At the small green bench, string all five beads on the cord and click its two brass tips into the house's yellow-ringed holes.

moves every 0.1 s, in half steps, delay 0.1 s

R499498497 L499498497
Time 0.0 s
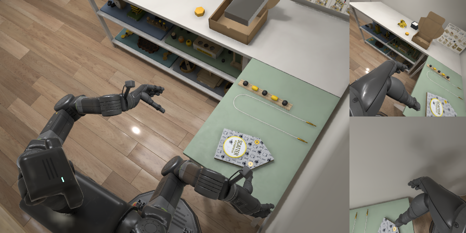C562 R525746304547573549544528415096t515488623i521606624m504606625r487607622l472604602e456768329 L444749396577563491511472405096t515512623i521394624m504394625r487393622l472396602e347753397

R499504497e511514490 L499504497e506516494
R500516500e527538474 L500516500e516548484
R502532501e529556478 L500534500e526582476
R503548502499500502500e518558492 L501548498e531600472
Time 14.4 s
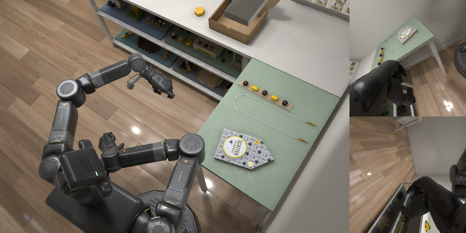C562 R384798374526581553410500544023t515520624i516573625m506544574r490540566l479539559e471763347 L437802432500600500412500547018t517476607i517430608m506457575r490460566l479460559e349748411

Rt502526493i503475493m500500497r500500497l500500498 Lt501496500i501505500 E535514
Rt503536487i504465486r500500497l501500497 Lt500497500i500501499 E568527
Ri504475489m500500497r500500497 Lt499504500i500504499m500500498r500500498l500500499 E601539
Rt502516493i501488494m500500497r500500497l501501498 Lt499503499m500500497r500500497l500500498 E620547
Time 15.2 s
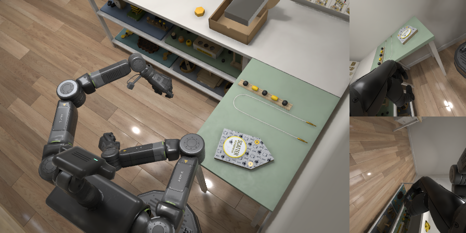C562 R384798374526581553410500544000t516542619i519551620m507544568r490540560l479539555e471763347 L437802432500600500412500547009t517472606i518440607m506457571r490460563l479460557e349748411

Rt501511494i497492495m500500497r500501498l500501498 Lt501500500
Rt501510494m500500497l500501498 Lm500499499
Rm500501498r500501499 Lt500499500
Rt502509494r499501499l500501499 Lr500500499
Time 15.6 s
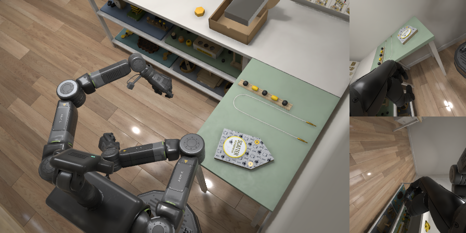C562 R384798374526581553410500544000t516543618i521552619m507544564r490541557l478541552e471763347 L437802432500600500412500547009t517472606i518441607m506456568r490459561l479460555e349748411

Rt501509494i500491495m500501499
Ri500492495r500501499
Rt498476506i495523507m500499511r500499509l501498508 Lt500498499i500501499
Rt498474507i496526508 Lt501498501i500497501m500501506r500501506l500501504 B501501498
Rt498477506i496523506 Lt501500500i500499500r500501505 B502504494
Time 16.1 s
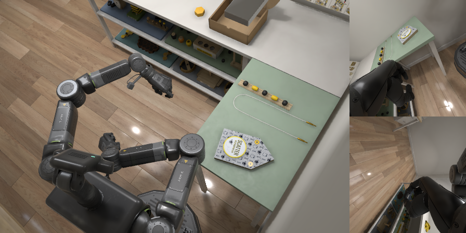C562 R384798374526581553410500544013t515527622i519568625m507543571r490540563l479539557e471763347 L437802432500600500412500547006t517470605i518441607m506456569r490459562l479461556e349748411

Ri497507501 Lt500498500i500501500m500500503r500500503l500500502 B504508488
Rt500499501 Lt500498500i500499500m500499502r500500501l500500501 B507513481
Ri498498500 Lt500498501 B510518475
Ri499498499 B513522469
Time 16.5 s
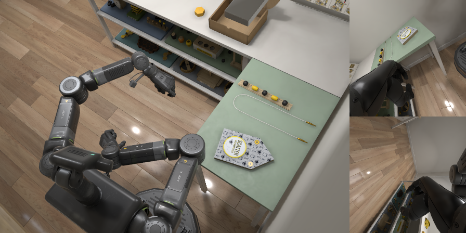C562 R385798380528581552412500548026t514518624i516575626m507544574r490540566l479539559e471763348 L442802434500600501414500552005t518468606i518439607m506456574r491460565l478461559e353748418

Rt501501500 B515525463
Rt501501500 B517529456
Rt501501500 B519532451
Rt500501500 B521535447
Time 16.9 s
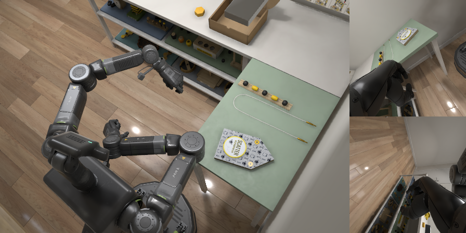C562 R389798391534581548418500557024t515519624i516573625m507544574r490540566l479539559e471763350 L451802439500600500420500560006t518468607i518438608m506456574r491460566l478461559e359748430

Rt500501500i499499500 B524539441
Rt500502500 B526541438
B528545432
B530547428
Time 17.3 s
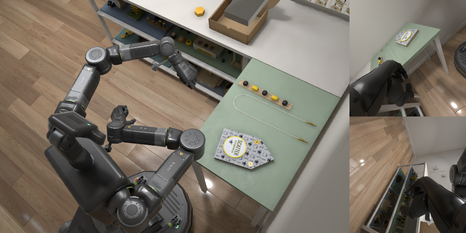C562 R400798410543581540431500573022t515521624i515573625m507544574r490540566l479539559e472763353 L470802444500600500434500575006t518468607i518438608m506456574r491460566l478461559e380748456

B531549426
B533551422
B533552419
B535554416
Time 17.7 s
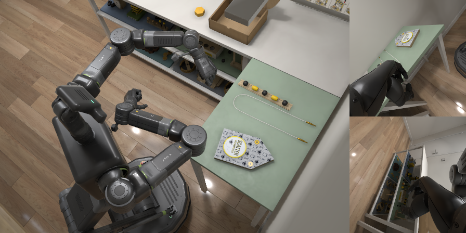C562 R413798426550581531447500585022t515521624i515573625m507544574r490540566l479539559e473763356 L489802446500600500450500587006t518468607i518438608m506456574r491460566l478461559e400748473

B536556415
B537557413
R500500500 B537557413
B537557412
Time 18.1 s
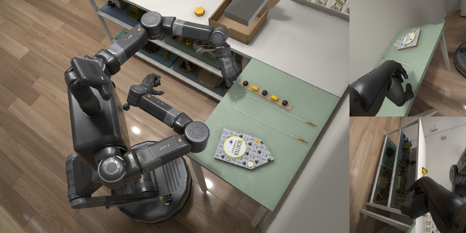C562 R438798444557581516473500596022t515521624i515573625m507544574r490540566l479539559e476763360 L516802442500600500476500597006t518468607i518438608m506456574r491460566l478461559e443748494

B537557411
B537556413
B537556414
B535555416
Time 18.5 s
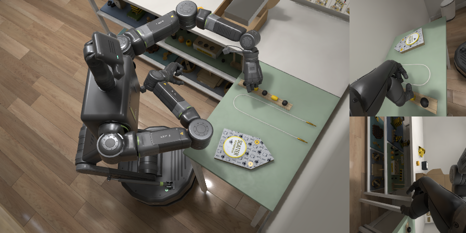C562 R461798453559581503495500600022t515521624i515573625m507544574r490540566l479539559e478763362 L537802433500600500499500600006t518468607i518438608m506456574r491460566l478461559e472748500

B535554416
B533552421
B532551423
B531548426
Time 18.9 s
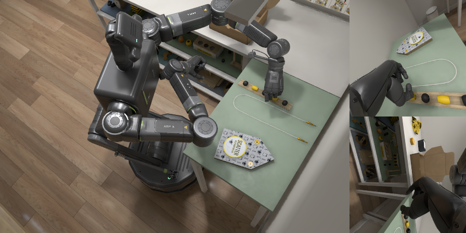C562 R487798456558581488520500598022t515521624i515573625m507544574r490540566l479539559e482763364 L556802419500600500523500597006t518468607i518438608m506456574r491460566l478461559e509748499

B529546429
B528544432
B525541438
B523538444
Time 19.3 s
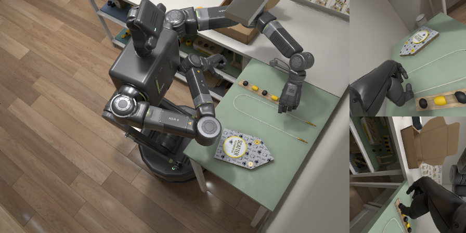C562 R509798454554581477539500592022t515521624i515573625m507544574r490540566l479539559e485763365 L569802404500600500543500590006t518468607i518438608m506456574r491460566l478461559e541748491

B521535448
B519531453
B516528458
B514524464
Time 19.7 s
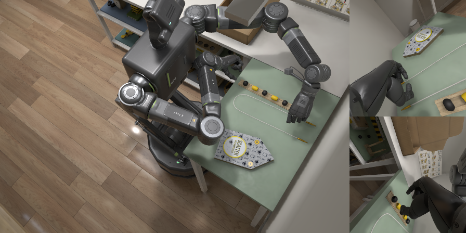C562 R525798450550581469553500585022t515521624i515573625m507544574r490540566l479539559e488763366 L576802391500600500556500583006t518468607i518438608m506456574r491460566l478461559e563748482

B512520470
B509515477
B506512483
B504508488
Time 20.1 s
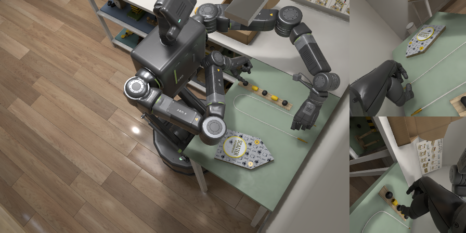C562 R533798447547581465560500580022t515521624i515573625m507544574r490540566l479539559e490763365 L579802383500600500563500578006t518468607i518438608m506456574r491460566l478461559e574748474

hold
hold
hold
hold
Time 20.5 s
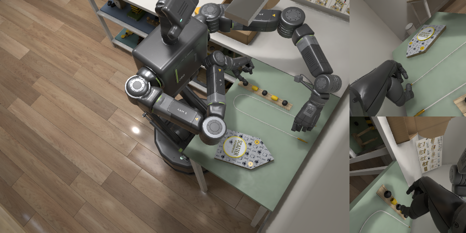C562 R534798446547581464561500580022t515521624i515573625m507544574r490540566l479539559e490763366 L580802382500600500564500577006t518468607i518438608m506456574r491460566l478461559e577748473

hold
hold
hold
hold
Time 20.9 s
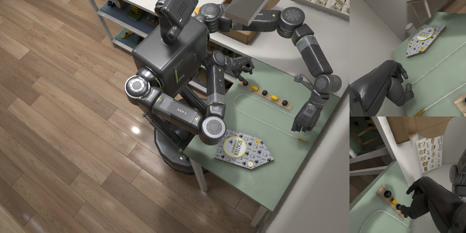C562 R534798446547581464561500580022t515521624i515573625m507544574r490540566l479539559e490763366 L580802382500600500564500577006t518468607i518438608m506456574r491460566l478461559e577748473

R493506499e496514502 L494506497
R488514499500502500500e493528504 L491514491500502500500
R486520499500504500500e491538505 L487520489
R486520499e489540506 L487520489
R488516499e489538506 L488518490
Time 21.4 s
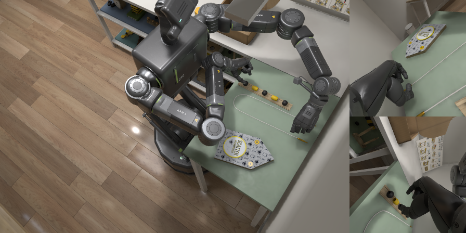C562 R533801446546581464562500579022t515521624i515573625m507544574r490540566l479539559e489767366 L579805381500600500564500577006t518468607i518438608m506456574r491460566l478461559e577749471

R491512500500502500500e489532506 L492512493500502500500
R493506499
hold
hold
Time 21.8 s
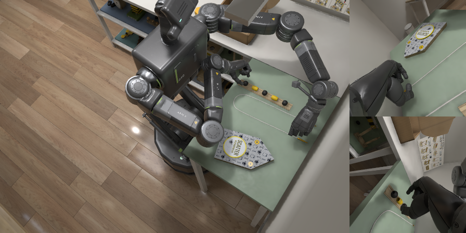C562 R531804446545581463563500578022t515521624i515573625m507544574r490540566l479539559e487773367 L577808380500600500565500576006t518468607i518438608m506456574r491460566l478461559e576751470

hold
hold
R501514506499498498500e493526508 L499514494500496500500
R504532512e484550513 L501530488500494500500
R503546514500496500500e475568518 L502546483502490499500
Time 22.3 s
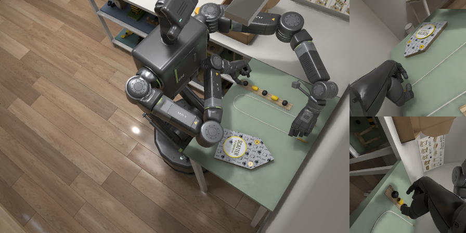C562 R532807447546581463562500578022t515521624i515573625m507544574r490540566l479539559e486778368 L578810379500600500563500577006t518468607i518438608m506456574r491460566l478461559e576752469

R502546512e470566516 L502550483502490499500
R501542506e472556511 L502550487500492500500
R499532503499498498500e477540508 L500544491
R498518501 L502532495499496498500
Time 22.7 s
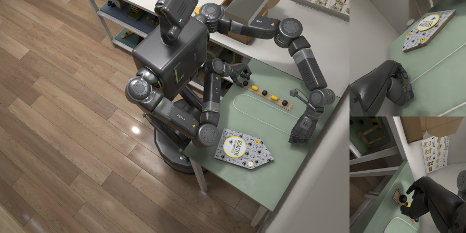C562 R533815448547581464561500579022t515521624i515573625m507544574r490540566l479539559e481788371 L579820376500600500559500580006t518468607i518438608m506456574r491460566l478461559e574757466

L498522496
L497510499
hold
Li499500501
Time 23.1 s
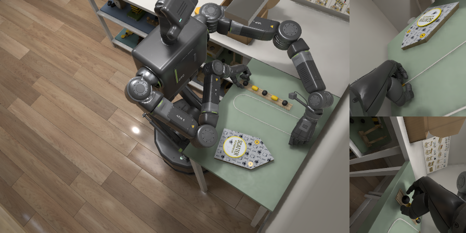C562 R532816449547580464560500580022t515521624i515573625m507544574r490540566l479539559e480789371 L579822376500600500558500581005t518468606i518438607m506456574r491460566l478461559e574758465

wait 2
L498506501i499499502
Rt500501500i500497500 Lt500497500i500501501
Rt500504500i500494500 Lt500495500i500504501
hold
Rt500504500i500494500 Li500504501
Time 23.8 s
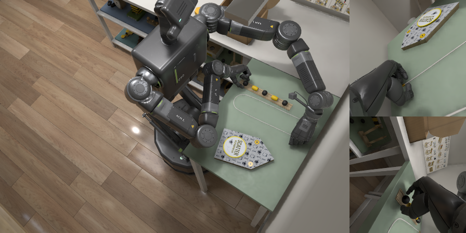C562 R532816448547580464561500580019t515523624i515570626m507544574r490540566l479539559e480789371 L579822375500600500558500581002t518466606i518440607m506456574r491460566l478461559e574758465

Rt500503500i500494500 Li500504501
Rt500503500i501494500 Lt500499500i500504501
Rt500503500i501494500 Lt500498500i501504501
Rt500501500i500497499 Lt500498500i501504500
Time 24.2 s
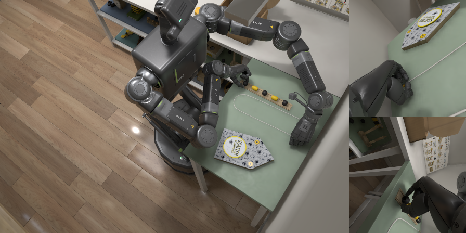C562 R533816448547581464561500580012t515526624i515564626m507544574r490540566l479539559e480789371 L578822375500600500558500581000t518463606i519444607m506456574r491460566l478461559e574758465

Rt501506499i501493498m500500499r500500499l500500499 Lt500497500i500504500
Rt501509498i501491497m500500497r500500497l500500497 Lt500496500i500504500
hold
Rt500510498i501491498m500500497r500500497 Lt500496500i500504500
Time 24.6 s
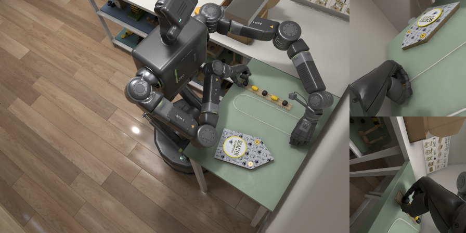C562 R533816449547580464561500580011t515527624i515562625m507544572r490540564l479539557e480789371 L579822375500600500558500581000t517460607i519448607m506456574r491460566l478461559e574758465

Rm500500497r500500497l501501498 Lt500499499i500501500
Rt501509498m500500497l501501498 Lt501496497i501504498m500500498r499499498l501499498
R497496499503500501500m500500497r500500497l501501498 L497506504t501495497i501505498m500500497r500500497
R499482494508504502500m500500497l500500498e488514499 L496496502m500500497l501499497
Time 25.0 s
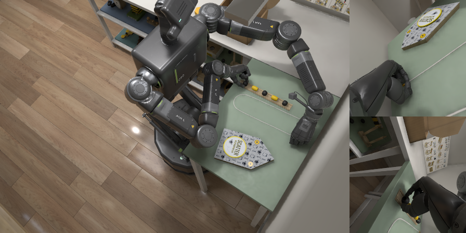C562 R533816448547581464561500580011t515527624i515562626m507544569r490540561l479540555e480789371 L579822375500600500558500581000t518460606i519448607m506456573r490460565l479461558e574758465

R500466487516510505500m500500497r500501497l500500498e484516495 L496484502499502498500m500500497r500500497
R505452466527516508500 L496468500497502495500m500500497r500500497l500500498
R508448442535520511500m500500497r500501498l500501498 L494454497493502490500m500500497l500500498
R515450413542524516500 L492450493487504484500t501494497m500500497r500500497l500500498
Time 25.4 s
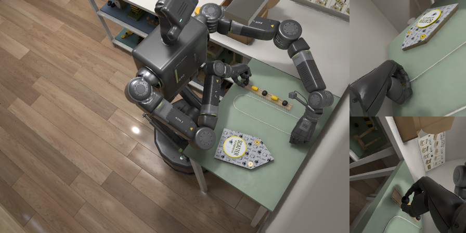C562 R533810445541587472566493575011t515527624i515562626m507544565r490541558l479540553e476791367 L579819375502600499559500581000t518461607i519449608m506456569r490460561l479460555e575756467

R521458389548528518500 L491452491483508480500i501504497m500500497l500499498
R527468375548528518500m500501499r500501499l500501499 L490454490477510474500m500500497r500499497l500499498
R528478365550528517500 L491456491473510471500m500500497l500499498e511474537
R532486359550528517500 L490458494472510469500m500500497l500499498
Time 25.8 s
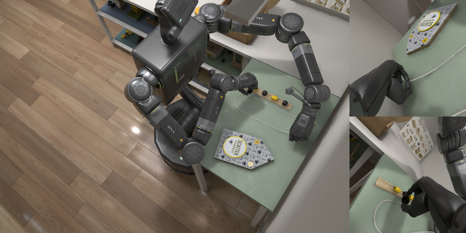C562 R536803427529595491578482560011t515527624i515562626m507545563r490542557l478541551e465792356 L578811373514598488562501578000t518460607i520448608m506456566r490460559l479459553e576753471

R533490353550530517500 L492456493472510469500m500499498r499499499
R535496352548530518500 L494460494475510470500r499499499
R538500353548528518500 L497464495477510474500m500499499
R541508356550528517500 L497470495482508478500r500499499
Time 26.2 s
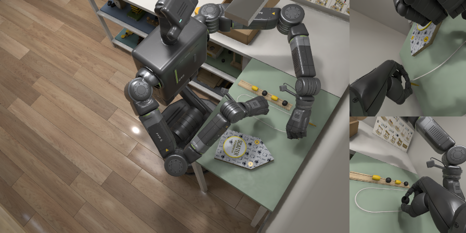C562 R544801398517596522591476533011t515527624i515562626m507545563r490542556l478542551e449791344 L578802371533589468568501573000t518460607i520448608m506455563r490458557l478458551e578748479

R547514358550528517500 L498474496483506482500
R550522365550528517500 L498480496488504486500r500499499
R556526375548528518500 L499484498490504490500
R565534400548528518500
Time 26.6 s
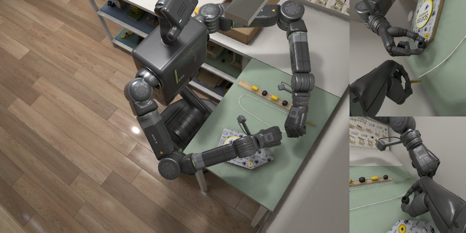C562 R552804374514588546597479512011t515527624i515562626m507545563r490542556l478542551e448791344 L578798370541581458571500571000t518460607i520448608m506455563r490458556l478458551e578747482

R572538430547528516500 L498494501
R576540478544526515500
R576540512540524515500
R563532534532520513500
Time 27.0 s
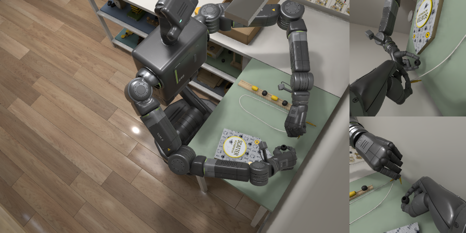C562 R565810360515570570599490489011t515527624i515562626m507545563r490542556l478542551e459789349 L578797369543579456572500570000t518460607i520448608m506455562r490457556l478458551e578747482

R546524539521514509500 L496498502
R524512528509508504500
hold
R498498501500502500500
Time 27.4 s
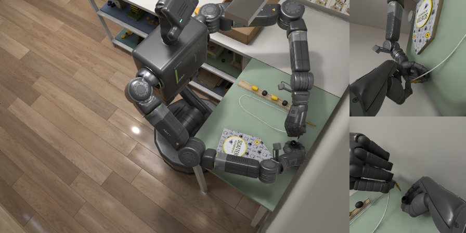C562 R575815367518559579598500478011t515527624i515562626m507545563r490542556l478542551e468790356 L578797370542579456572500570000t518460607i520448608m506455562r490457556l478458551e578747483

hold
hold
hold
L493500499
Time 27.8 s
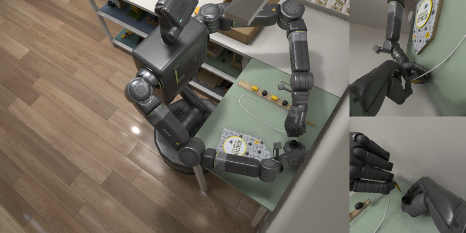C562 R576815367519559579597500477011t515527624i515562626m507545563r490542556l478542551e468790356 L578797369542579456572500570000t518460607i520448608m506455562r490457556l478458551e578747483

L489504497
L486510496
L486514496
L487516498
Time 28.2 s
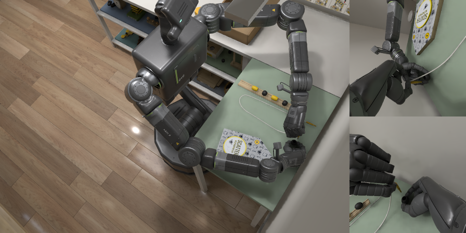C562 R575815367519559579597500477011t515527624i515562626m507545563r490542556l478542551e468790356 L577798369543579456572500570000t518460607i520448608m506455562r490457556l478458551e578747482

L493516499e499500494
L496516500e499500494
L498516501499500498500e500504496
L498522501
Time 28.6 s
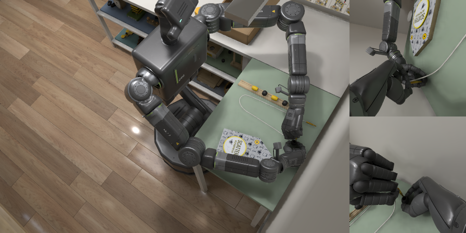C562 R575815367519559579597500477011t515527624i515562626m507545563r490542556l478542551e468789356 L576802369543579456572500570000t518460607i520448608m506455562r490457556l478458551e578748481

L498524501
L497522499
L496520500
L498518501
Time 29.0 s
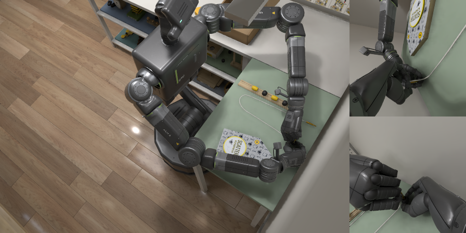C562 R576815367518559579597500477011t515527624i515562626m507545563r490542556l478542551e468790356 L576806369543579456572500570000t518460607i520448608m506455562r490457556l478458551e578750481

L498516501
hold
hold
hold
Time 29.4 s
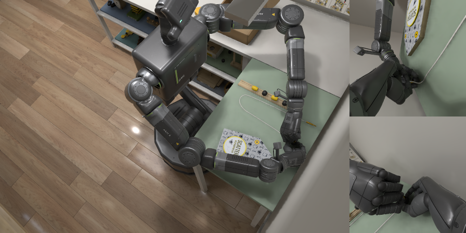C562 R575815367518559579597500477011t515527624i515562626m507545563r490542556l478542551e468790356 L576810369543579456572500570000t518460607i520448608m506455562r490457556l478458551e578752480

hold
Lt500497497i500501498m500501503r500501502l500500501
Lt500503499i499495500m500502507r500502506l501502505
Lt499507500i498491500m500501507
Lt500508501i499491501m500501508l501502506
